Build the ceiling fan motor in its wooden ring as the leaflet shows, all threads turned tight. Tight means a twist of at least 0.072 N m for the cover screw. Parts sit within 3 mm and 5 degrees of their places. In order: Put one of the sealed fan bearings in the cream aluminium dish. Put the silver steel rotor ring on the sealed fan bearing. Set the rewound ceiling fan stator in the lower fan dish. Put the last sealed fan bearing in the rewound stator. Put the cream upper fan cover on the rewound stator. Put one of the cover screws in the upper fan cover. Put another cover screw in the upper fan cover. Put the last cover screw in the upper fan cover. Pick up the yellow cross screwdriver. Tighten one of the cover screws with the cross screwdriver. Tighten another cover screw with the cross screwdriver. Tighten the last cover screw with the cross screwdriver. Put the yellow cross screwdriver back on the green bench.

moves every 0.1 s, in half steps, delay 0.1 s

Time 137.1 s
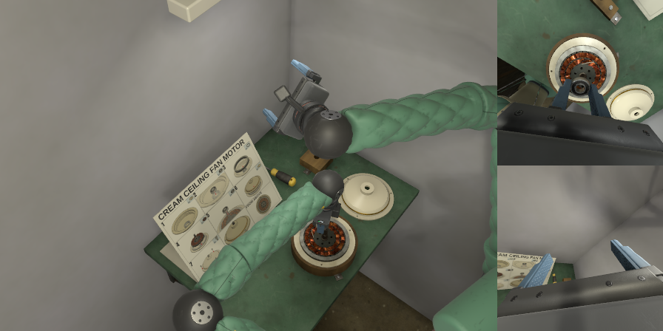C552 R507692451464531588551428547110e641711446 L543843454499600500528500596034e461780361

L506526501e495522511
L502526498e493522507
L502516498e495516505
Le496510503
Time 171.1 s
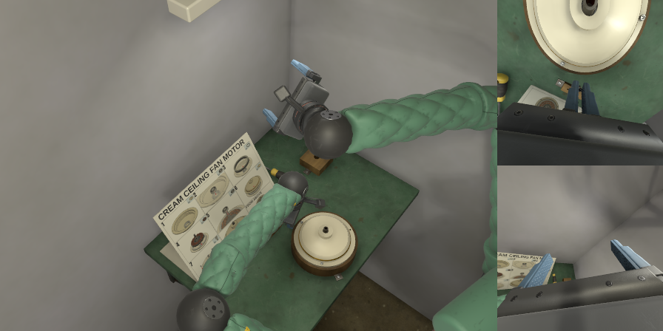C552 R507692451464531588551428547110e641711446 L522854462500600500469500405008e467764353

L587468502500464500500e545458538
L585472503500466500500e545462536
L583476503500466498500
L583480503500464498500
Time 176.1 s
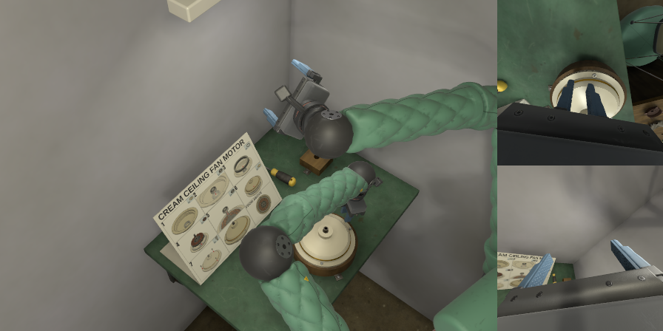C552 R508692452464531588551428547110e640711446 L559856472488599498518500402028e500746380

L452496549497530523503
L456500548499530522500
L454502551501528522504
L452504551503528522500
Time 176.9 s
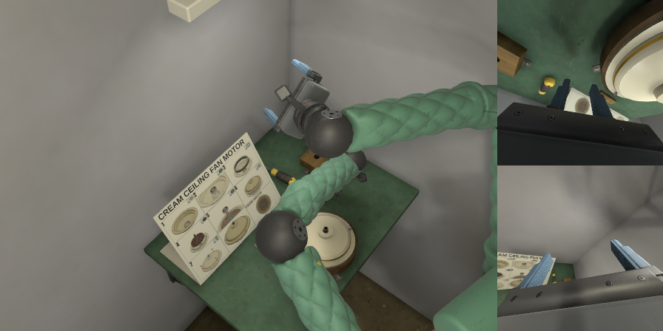C552 R508692452464531588551428547110e641711446 L539858495458590511474499403042e509749391

L457510552509528519503e507520523
L457510554509530519500
L457512554511530521504
L457512552513530520500
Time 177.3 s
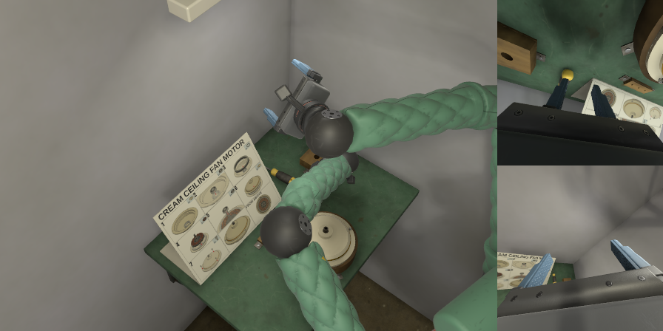C552 R508692452464531588551428547110e641711446 L529861508449582526454499411049e511751395

L462512549510528517500
L469508540510522513500
L479504525507514509500
L489500510505508505500
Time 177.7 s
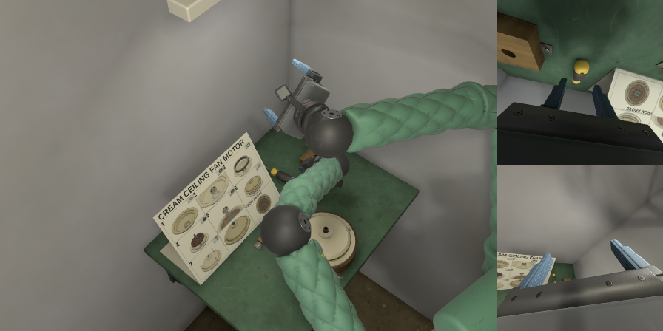C552 R508692452464531588551428547110e641711446 L522864517447575539440499420049e511754397

L498498500
L502496498
hold
hold
hold
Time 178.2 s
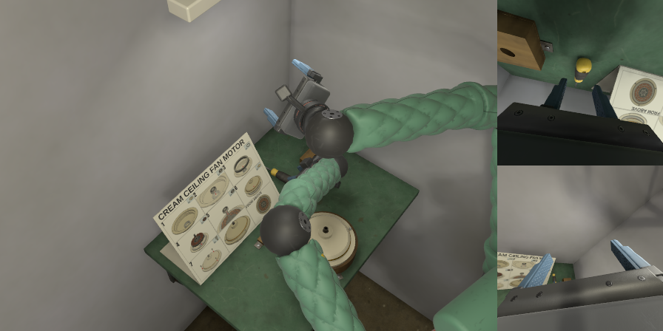C552 R508692452464531588551428547110e641711446 L522864518447574541439500421049e511754397

hold
L499496496
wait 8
L496506499e500514512
L492518501e492522515
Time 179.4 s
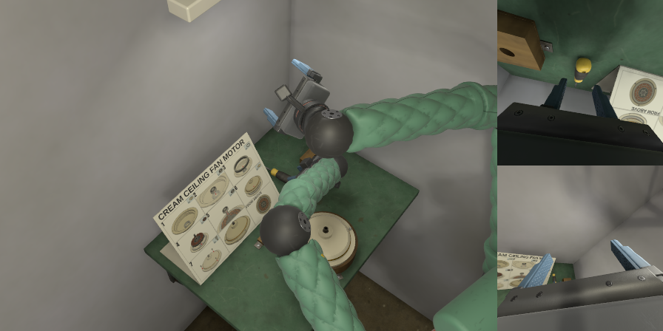C552 R508692452464531588551428547110e641711446 L522864517447574541439500421049e511754397

L489526506e470544516
L485530506e453560514
L483530506e464554515
L481528509e480540517
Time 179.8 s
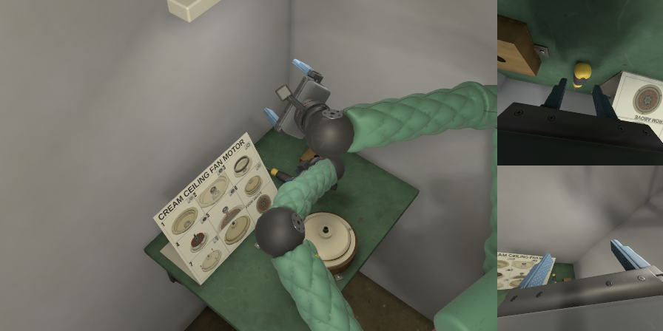C552 R507692452464531588551428547110e640711446 L519872519447574541439500421049e505762399

L481524511e488536518
L483522510e488536516
L487518508e482538513
L489512506e477538509
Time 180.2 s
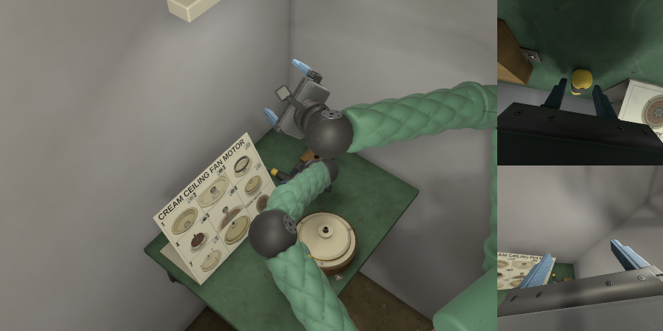C552 R508692452464531588552428547110e641711446 L516877522447574540439499421049e502767402

hold
L498500498
hold
L502496498500500498471
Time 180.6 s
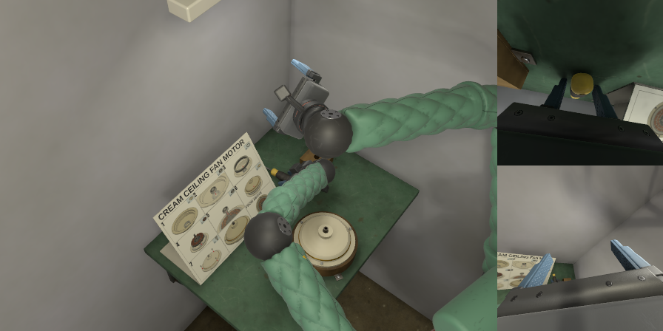C552 R507692452464531588551428547110e641711446 L514878523447574541439500421049e501769402

hold
hold
hold
hold
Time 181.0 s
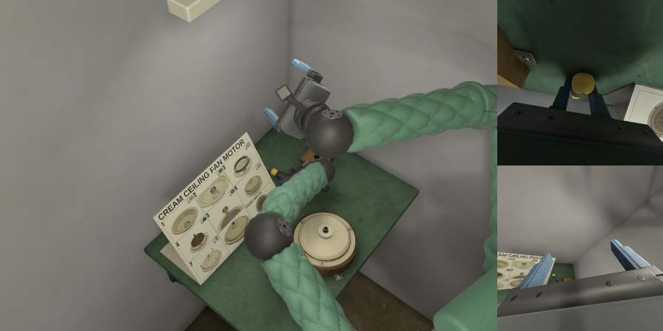C552 R508692452464531588551428547110e641711446 L514878523447575540439500421033e501769402

hold
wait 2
L499480496
L501460496
L507430493495500495500
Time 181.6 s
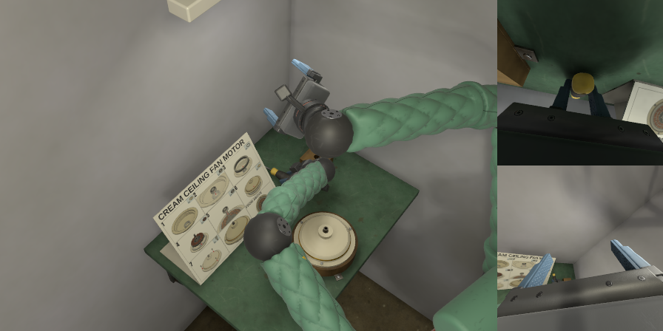C552 R508692452464531588551428547110e641711446 L514874523447575540439500421033e500768400

L515412488490500485500
L520412483485500478500e478488473
L524430481480500474500
L526442480478500473500
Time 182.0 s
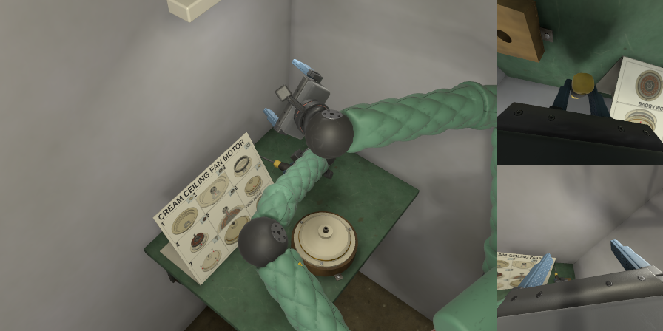C552 R508692451464531588551428547110e641711446 L519857520459586531439500421033e497763394

L528454480480500472500
L529458478480500470500
L527460476478500471500
L527464476478500471500
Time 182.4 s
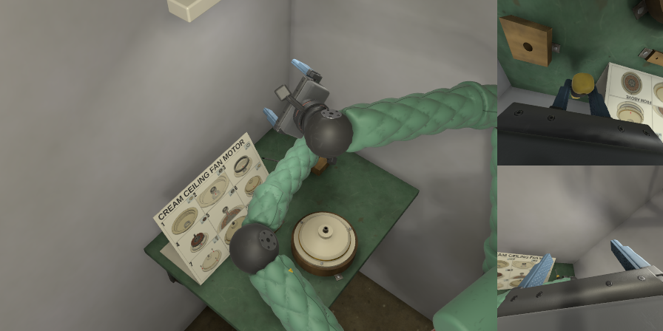C552 R508692452464531588551428547110e641711446 L525848515479597516439500421033e491766391

L527468478478500473500
L529470478478500471500
L529472478480500470500
L527474478478500471500
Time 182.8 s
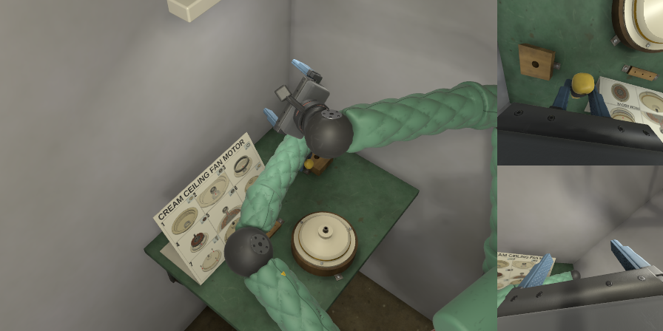C552 R508692452464531588551428547110e641711446 L531843511501600500439500421033e488772393

L527474478478500473500
L529476478478500473500
L529476476478500473500
L527480478480500470500e497540521
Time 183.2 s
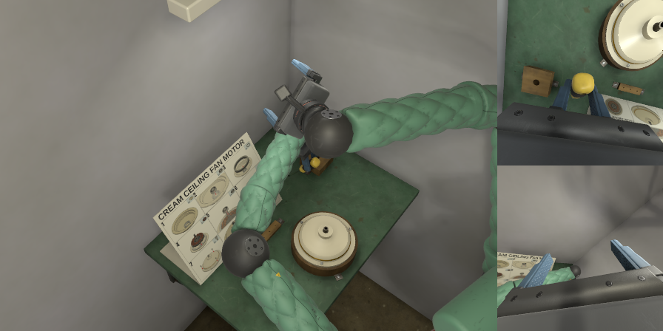C552 R508692452464531588551428547110e641711446 L537838506522596483439500421033e486778395

L527482478480500470500
L527482478478500473500
L527484478478500471500
L527486478478500471500
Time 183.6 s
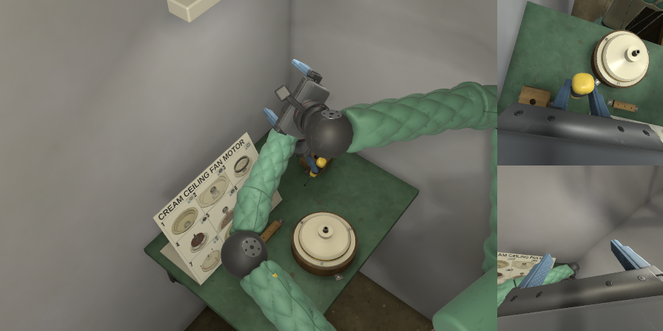C552 R508692452464531588551428547110e641711446 L543834502542585468439500421033e485786398

L525490478478500473500
L527492478478500471500
L527498478478500471500
L524512481480500472500
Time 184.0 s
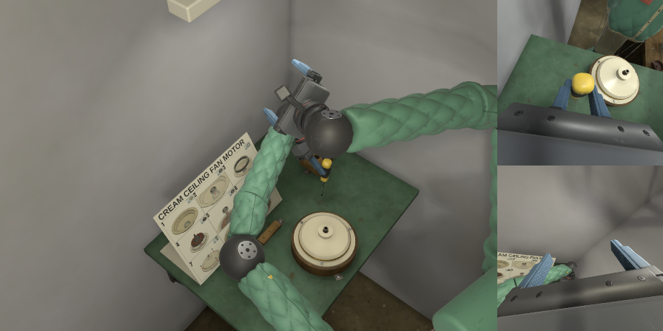C552 R508692452464531588551428547110e641711446 L549834498560565454439500421033e483796401

L522522483483500476500
L513526488490500487500
L503526494495500495500
L496518501
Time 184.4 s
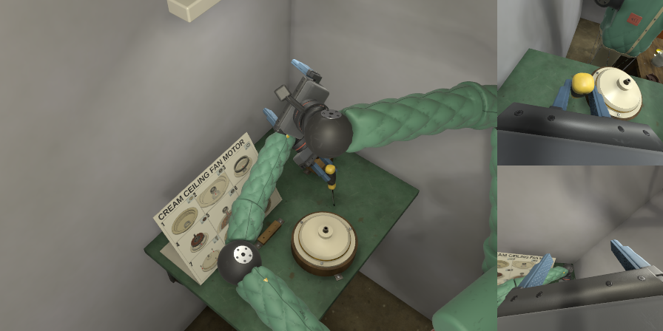C552 R508692452464531588551428547110e641711446 L551839496566556450439500421033e481805402

L491514505
L485508508504500503500
L483510510510500511500
L489510508515500522500
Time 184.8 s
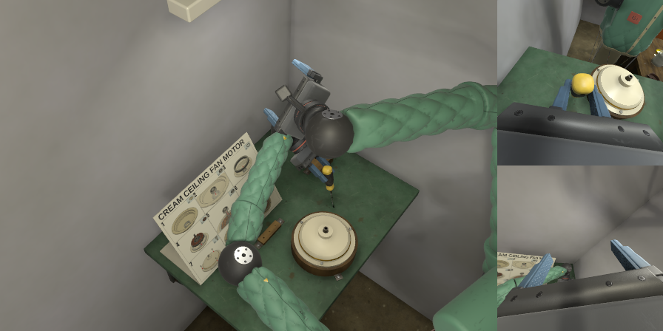C552 R508692452464531588551428547110e641711446 L549841498565557451439501421033e482806403

L496508503520500530500
L500508498523502533500e509450491
L500506498523502533500e511446488
L500508498525500533500
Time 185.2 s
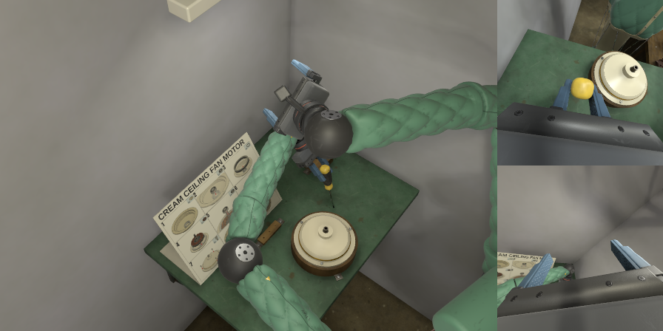C552 R508692451464531588551428547110e641711446 L548842499550578462439500421032e483794400

L498508500527500533500
L496508503527500535500
L496508503525500533500
L498508502522500531500
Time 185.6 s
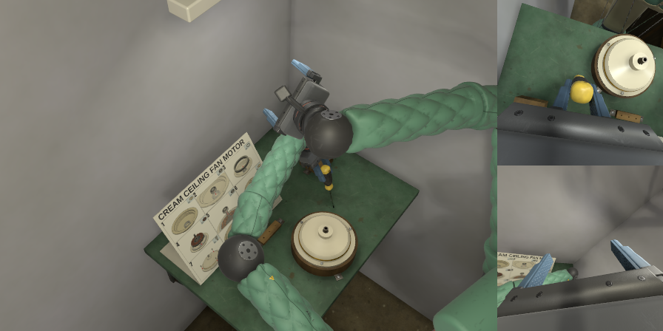C552 R507692452464531588551428547110e641711446 L547842499534591474439500421032e484783395

L500508500520500528500
L502508500515500518500
L500508500
hold
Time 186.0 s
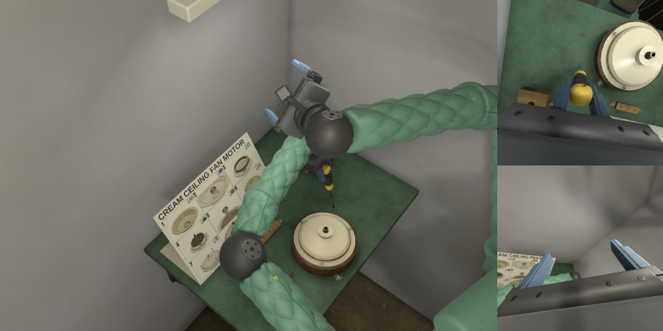C552 R508692451464531588551428547110e641711446 L547843499524595482439500421031e485778394

hold
hold
L502506498505500505500
hold
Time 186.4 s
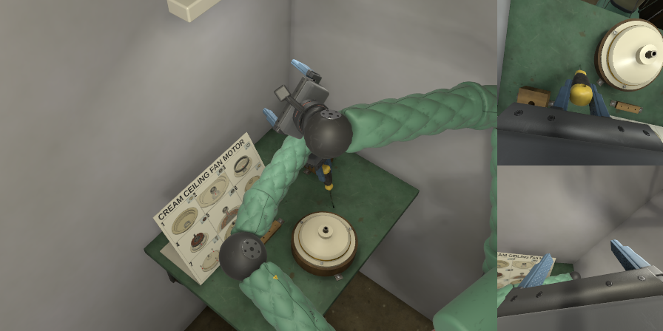C552 R507692452464531588551428547110e641711446 L547843499524595482439500421031e485778393

hold
hold
L502494498
L503478496503498506500
L508448485503488506500
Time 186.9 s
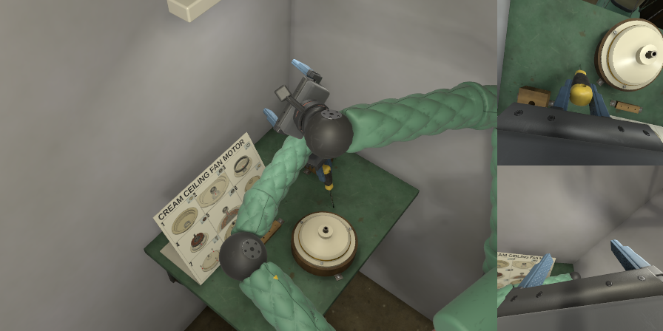C552 R507692452464531588551428547110e641711446 L547842499522596483439500421031e486776393

L518428469505476505500
L528426450507462509500
L534436435506450511500e508420438
L537450427504442514500
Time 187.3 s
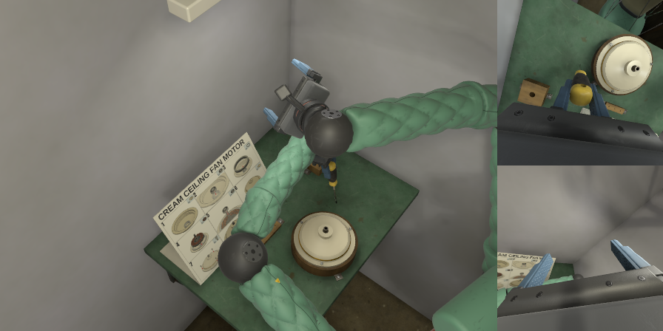C552 R508692451464531588551428547110e641711446 L553827490518598493463500407031e487760381

L538460422502436516500
L542472420500432516500
L542480420498432516500
L538492422498438516500
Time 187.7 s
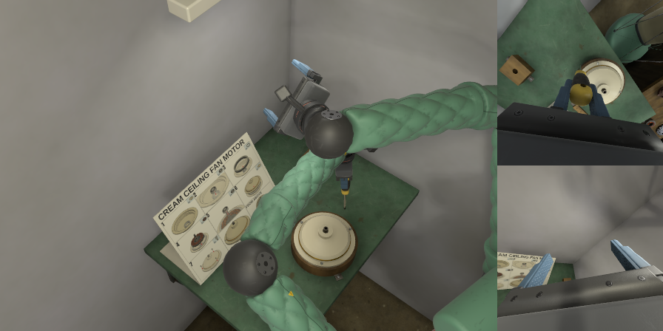C552 R508692452464531588551428547110e641711446 L560822475509600500506500400031e496739365

L533502433496446513500
L520510457497466506500
L508512481499486504500
L501506494
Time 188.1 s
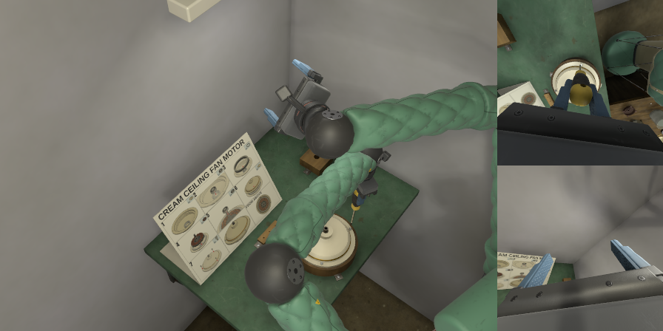C552 R508692451463531588552428547110e640711446 L566823463501600501538500408031e504729360

hold
L501496496500500500500
L503496496
hold
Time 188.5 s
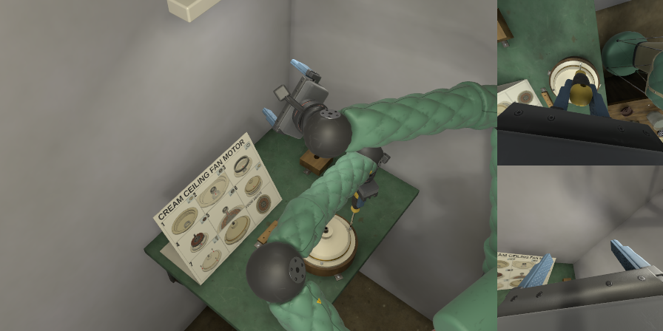C552 R507692452464531588551428547110e641711446 L566824463500600500539500408031e505729359

hold
hold
hold
hold
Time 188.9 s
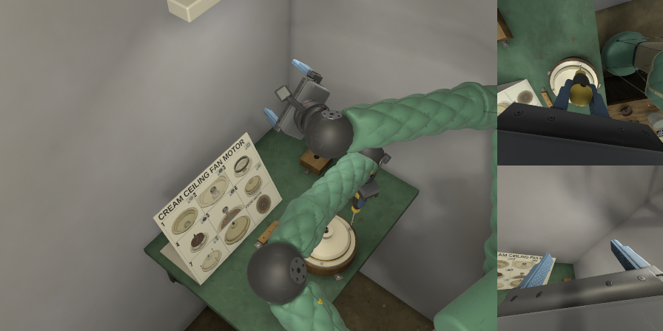C552 R508692452464531588551428547110e640711446 L566824463500600500539500408031e505729360

L500502498
L500508498
L500514498
L502514498500506500500
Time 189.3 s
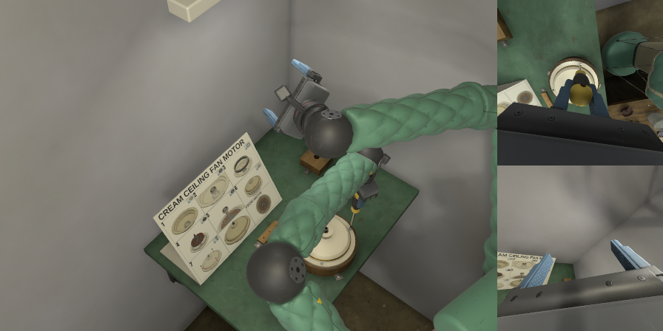C552 R508692452464531588551428547110e641711446 L566825463500600500539500408031e505729360

L502508498500544500500e472530518
L502504498500584500500
L500504498500604500500
L500504498500608498500
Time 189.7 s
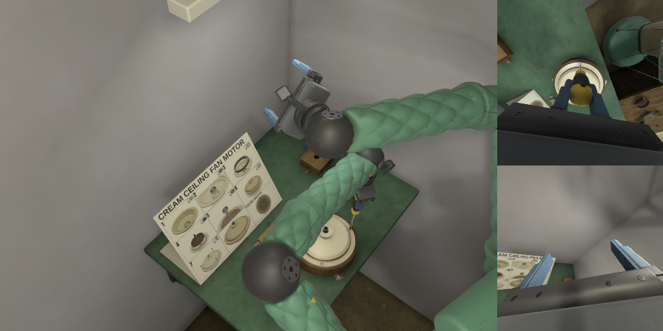C552 R508692452464531588551428547110e640711446 L566826463499600500499500400031e497737364

L499504496500608498500
L501504496500608498500
L501504496500608498500e449572527
L501504496500606498500
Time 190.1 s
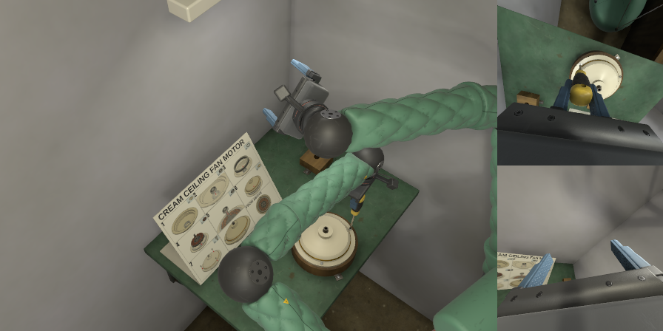C552 R507692452464531588551428547110e641711446 L566826463500600500420500440031e485751369

L501504496500608500500
L499504496500606498500
L499504496498610498500e463572525
L500504498498608498500
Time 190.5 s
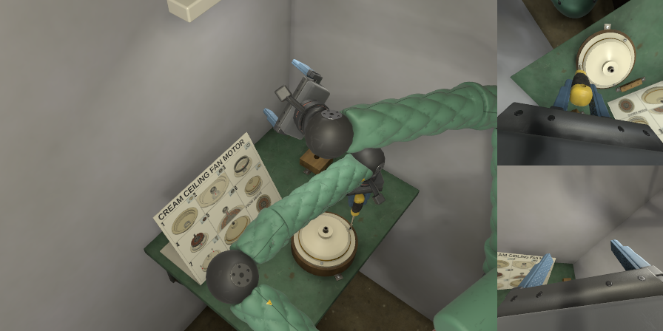C552 R508692452464531588551428547110e641711446 L566826462500600501400500506031e478764373

L500504498498608500500
L499504496498608500500e475566524
L497504496500610500500
L498504498500606500500
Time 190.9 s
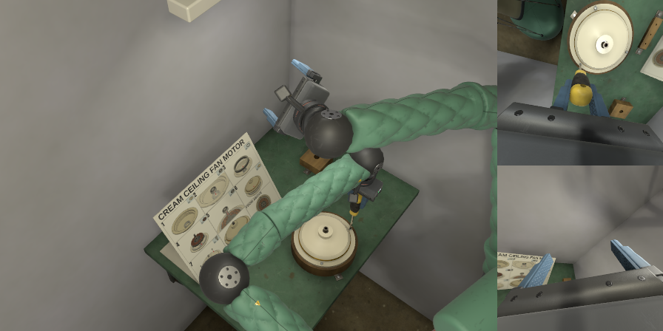C552 R508692452464531588551428547110e641711446 L566826462500600501436500577031e473776378

L498504498498606500500e483564524
L500504498498608500500
L500504498500608500500e489556520
L500504498500608500500
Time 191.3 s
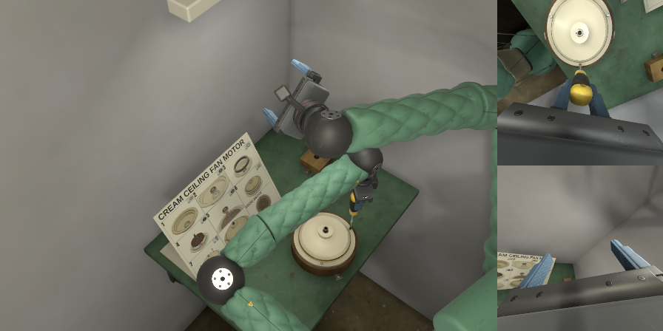C552 R507692452464531588551428547110e641711446 L566826462500600500510500600031e471787382

L500504498500608500500
L500504500500608500500
L500504500500606500500e494554519
L500504500500610500500
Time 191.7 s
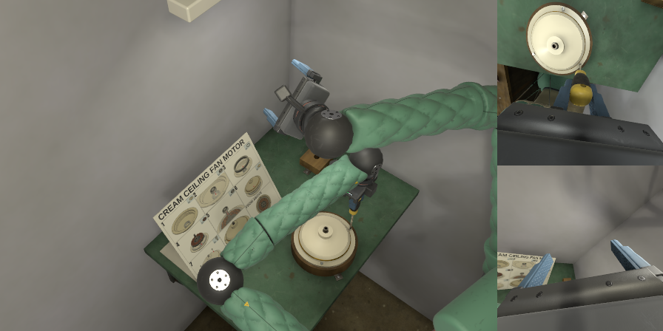C552 R508692452464531588551428547110e641711446 L565826463500600500579500562031e470797386

L500504500500608500500
L502504500500602500500e498548516
L502504498500564500500
hold
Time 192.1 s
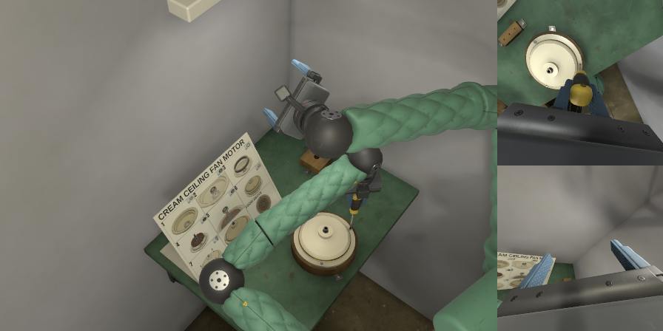C552 R507692452464531588551428547110e641711446 L566826463500600500600500492031e470804389

L500504498500504500500
hold
hold
L500496498e497494494
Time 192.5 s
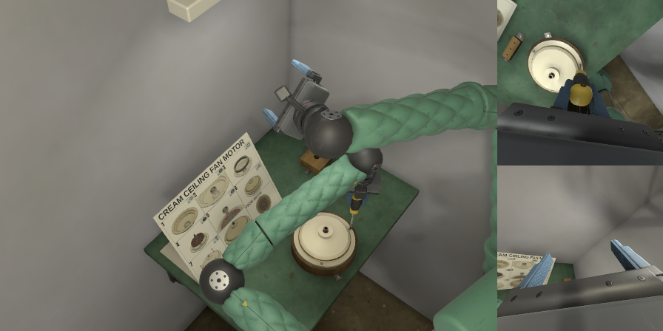C552 R508692452464531588551428547110e641711446 L565826463500600500599500488031e470804389

L502488498500494500500e498470486
L502486498500466500500e499450478
L501490496500434502500e501448478
L499494496500412502500e499460480
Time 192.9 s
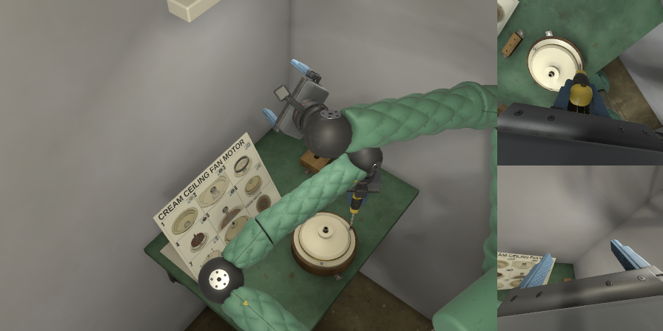C552 R507692452464531588551428547110e641711446 L565825463500600500600500506031e470794386

L502496498500402500500
L500498498502396500500
L500496498502394500500e503460479
L502496498500392500500
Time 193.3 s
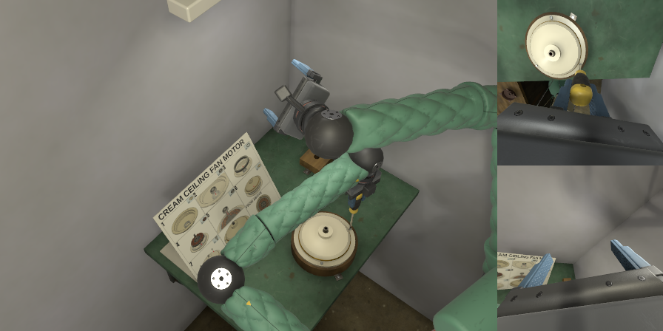C552 R507692452464531588551428547110e641711446 L565825463500600500561500579031e471784381

L501496496500392500500e508458481
L503496496502392500500
L502496498502392500500e511454478
L502496498500394500500e510468487
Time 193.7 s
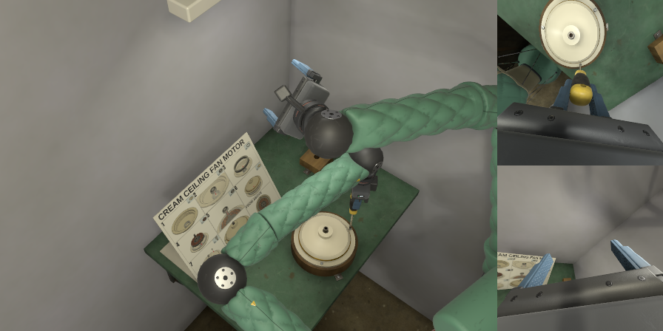C552 R508692452464531588551428547110e641711446 L566825462500600500483500599031e474773377

L502496498500400500500
L502498500500404500500
L502496500500400500500
L504496497500394500500
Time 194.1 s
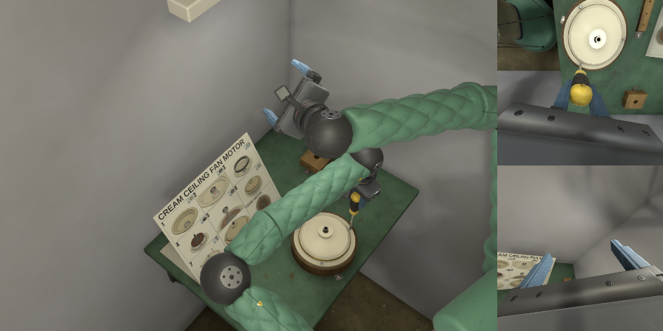C552 R507692452464531588551428547110e641711446 L565825462500600500427500568031e478765373

L504496497502390500500e526446480
L502496498502392500500
L502496498500392500500
L502498500500390500500e540446483
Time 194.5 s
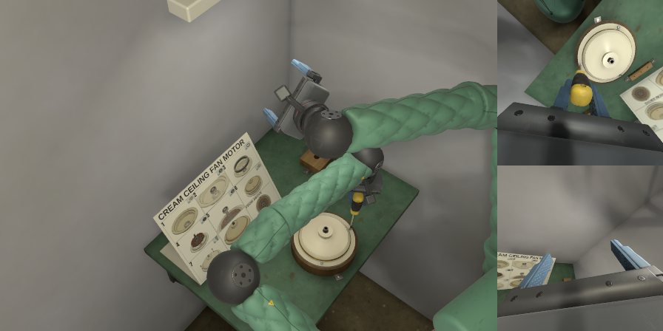C552 R508692451464531588551428547110e641711446 L566825462500600500400500493031e484752368

L502496500500390500500
L502494500500394500500
L500496500500392500500e552444485
L500498498500392500500
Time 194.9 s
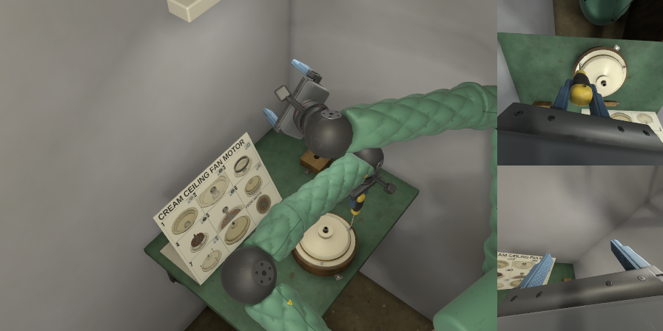C552 R508692452464531588551428547110e641711446 L566825463501600500438500422031e495738363

L502496498500392500500
L502498498500402500500
L500506500500440500500
L500512498500490500500
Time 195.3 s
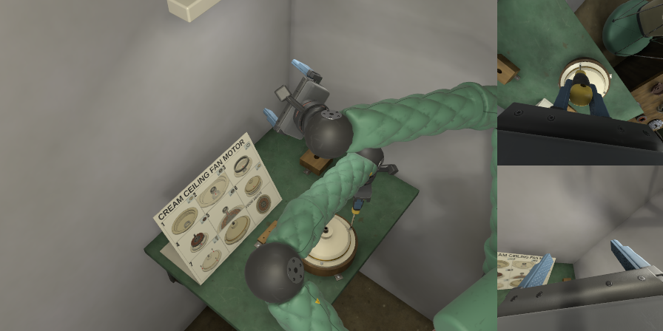C552 R508692452464531588551428547110e640711446 L566825463500600500507500400031e507728359

L500510498500548500500
L500504498500590500500e439558526
L500504498500608500500
L499504496500610500500
